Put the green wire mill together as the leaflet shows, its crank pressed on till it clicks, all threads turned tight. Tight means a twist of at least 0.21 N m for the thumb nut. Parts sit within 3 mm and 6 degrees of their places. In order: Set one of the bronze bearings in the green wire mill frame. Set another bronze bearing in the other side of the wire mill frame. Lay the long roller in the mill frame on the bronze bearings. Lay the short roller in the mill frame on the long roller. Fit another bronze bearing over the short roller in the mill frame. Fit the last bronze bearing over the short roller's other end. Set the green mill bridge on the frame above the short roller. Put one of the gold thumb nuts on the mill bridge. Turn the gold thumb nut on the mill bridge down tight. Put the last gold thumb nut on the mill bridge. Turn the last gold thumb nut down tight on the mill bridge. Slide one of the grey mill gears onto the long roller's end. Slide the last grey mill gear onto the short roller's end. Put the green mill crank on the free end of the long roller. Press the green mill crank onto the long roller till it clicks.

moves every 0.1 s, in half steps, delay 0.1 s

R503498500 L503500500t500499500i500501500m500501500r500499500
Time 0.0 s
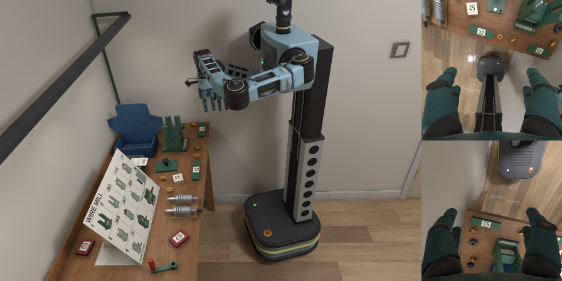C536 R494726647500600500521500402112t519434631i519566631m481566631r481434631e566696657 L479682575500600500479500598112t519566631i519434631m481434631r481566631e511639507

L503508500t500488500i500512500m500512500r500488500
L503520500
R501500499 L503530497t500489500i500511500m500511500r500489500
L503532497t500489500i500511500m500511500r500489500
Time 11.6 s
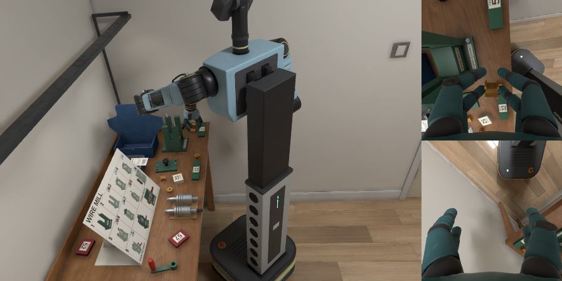C536 R533726634500600500425500434112t519434631i519566631m481566631r481434631e576696576 L454736604497599510599504488017t519517631i519483631m481482632r481519632e416658538

L473388494511408497500
L471390493510408498500
L458406492513408498500m500508497r500492497
L436436491514408496500r500492497
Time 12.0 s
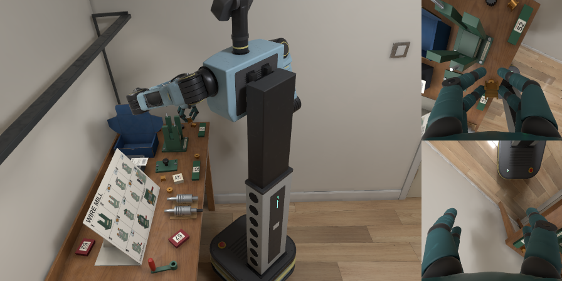C536 R533726634500600500425500434112t519434631i519566631m481566631r481434631e576696576 L449717604493599514592501540017t519517631i519483631m481481631r481518631e411653533

L413468489517408493500
L399492487516408491500m500509497r500491497
L394514486518410489500
L396532487521412489500
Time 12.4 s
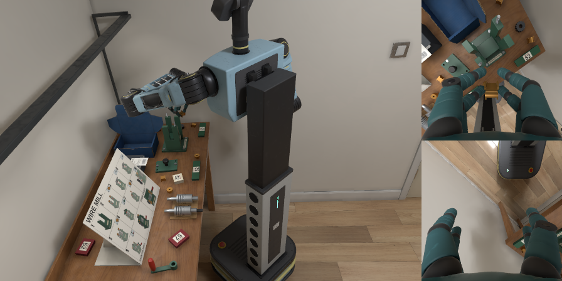C536 R533726634500600500425500434112t519434631i519566631m481566631r481434631e576696576 L434709602487598518553491584017t519517631i519483631m481482631r481518631e407651523

L412546488519422490500m500510497
L433550491517440493500r500490497
L458548492510462495500
L480544495507480498500
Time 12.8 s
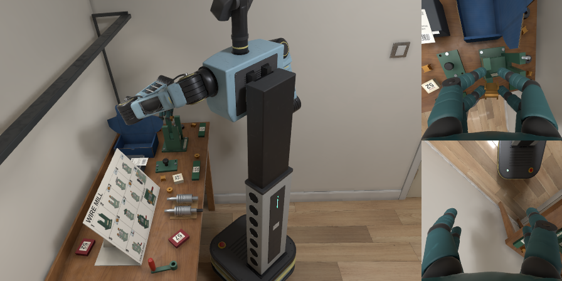C536 R533726634500600500425500434112t519434631i519566631m481566631r481434631e576696576 L421715601485596522515481597017t519517631i519483631m481482631r481518631e407654516

L494534497503492500500m500511497
L501520499r500489497
hold
hold
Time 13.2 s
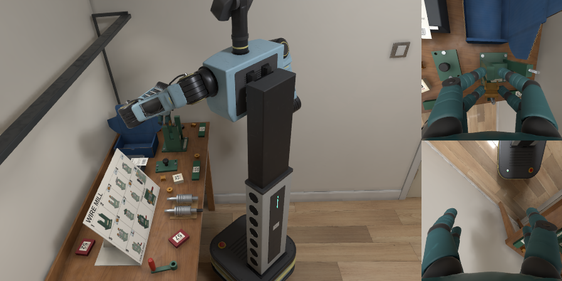C536 R533726634500600500425500434112t519434631i519566631m481566631r481434631e576696576 L418722601484596523506478597017t519517631i519483631m481482631r481518631e408657515

Lm500512497
hold
Lr500488496
hold
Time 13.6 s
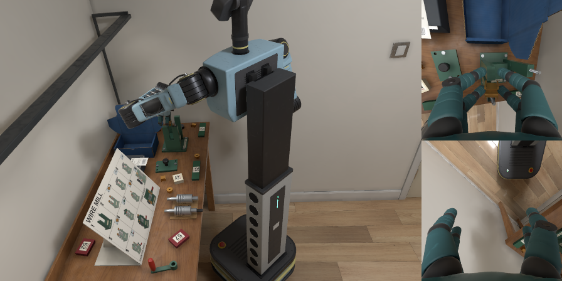C536 R533726634500600500425500434112t519434631i519566631m481566631r481434631e576696576 L418722601483596523506478597017t519517631i519483631m481482632r481518632e408657515

Lm500513496
hold
Lm500513495r500487495
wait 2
L503498500
Lm500514495r500487495
hold
Lm500514494
Lr500486495
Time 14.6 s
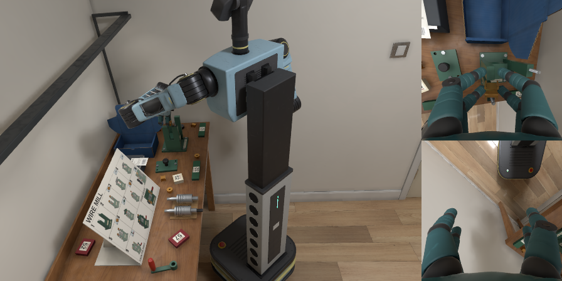C536 R533726634500600500425500434112t519434631i519566631m481566631r481434631e576696576 L418722601483596523506478597017t519517631i519483631m481482632r481518631e408657515

hold
Lm500514494
Lr500486494
L501504499500500494500m500515494
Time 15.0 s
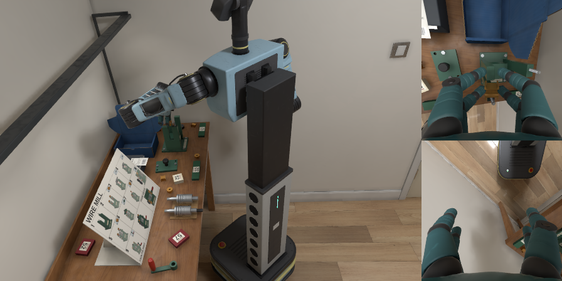C536 R533726634500600500425500434112t519434631i519566631m481566631r481434631e576696576 L418722601483596523506478597017t519517631i519483631m481482631r481518631e408657515

L503514497498500487500r500485494
L503518497496500486500
L501516499498500490500
L501512499
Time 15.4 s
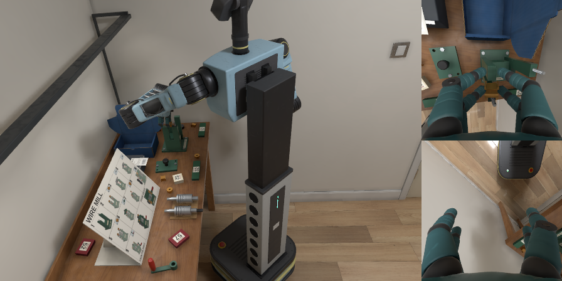C536 R533726634500600500425500434112t519434631i519566631m481566631r481434631e576696576 L418725601490597521505479598017t519517631i519483631m481482631r481518631e408657515

L501510499
Lm500516494r500484494
L504504501
L506502503497500497500
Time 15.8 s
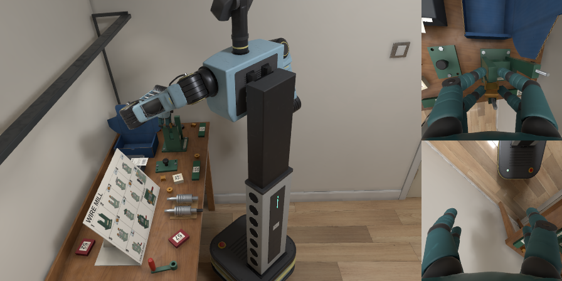C536 R533726634500600500425500434112t519434631i519566631m481566631r481434631e576696576 L418726601490597521505479598017t519517631i519483631m481482631r481518631e408658515

L506502505491500495500
L503502505484500488500
L502504507475500483500
L499504507472500480500m500517494r500483494
